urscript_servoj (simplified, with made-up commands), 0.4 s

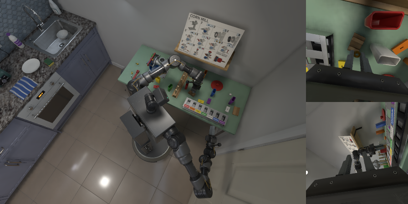R joints -35 71 -11 123 30 30 -28, 412 -346 174, 70 67 25, 9 26 -96, 34. L joints 99 0 -113 75 -67 14 99, 573 25 68, 2 -4 -100, 92 38 0, 19. Torso joints 747. Base. Camera -121 -336 1489, 19 33 -92, 80 -59 -5
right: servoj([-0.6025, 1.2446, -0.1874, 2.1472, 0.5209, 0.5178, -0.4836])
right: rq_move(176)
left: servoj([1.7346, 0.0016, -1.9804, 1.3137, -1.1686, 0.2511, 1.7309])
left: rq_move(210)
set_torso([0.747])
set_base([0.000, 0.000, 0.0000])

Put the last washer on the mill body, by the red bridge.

right: servoj([-0.6019, 1.2430, -0.1880, 2.1435, 0.5210, 0.5214, -0.4821])
left: servoj([1.8463, 0.3850, -1.8524, 1.8191, -1.0687, 0.1177, 1.7501])
left: rq_move(255)
set_base([0.000, 0.000, 0.0001])
